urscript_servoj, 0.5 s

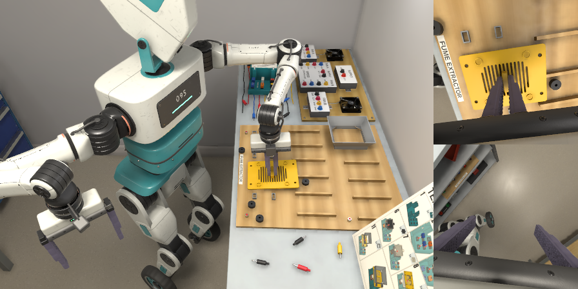R joints 82 112 -54 125 -70 111 -139, 220 -470 229, 0 0 -100, -40 -92 0, 128. L joints 90 37 -99 115 81 -83 20, 406 133 37, 8 4 -100, 86 49 9, 11. Torso joints 371. Base. Camera 764 -647 993, -44 57 -69, 83 56 -6
servoj([1.4274, 1.9611, -0.9352, 2.1752, -1.2191, 1.9449, -2.4322]) # right
rq_move(0) # right
servoj([1.5660, 0.6372, -1.7345, 2.0122, 1.4123, -1.4488, 0.3407]) # left
rq_move(233) # left
set_torso([0.371])
set_base([0.000, 0.000, 0.0000])

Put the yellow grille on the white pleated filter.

servoj([1.6124, 0.8978, -1.6857, 2.2093, 1.4861, -1.5220, 0.5692]) # left
rq_move(255) # left
